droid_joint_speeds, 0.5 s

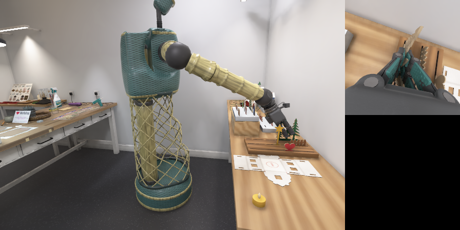R joints 99 109 54 102 52 35 47, 478 -885 66, 50 -30 -82, -52 -85 0, 2. Torso joints 781. Base. Camera -343 -1543 434, 28 92 -27, 95 -31 -5

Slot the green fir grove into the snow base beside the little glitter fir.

[0.02, 0.02, 0.10, 0.06, 0.02, 0.16, 0.03, 1.00, 0.000, 0.000, 0.000, 0.000]
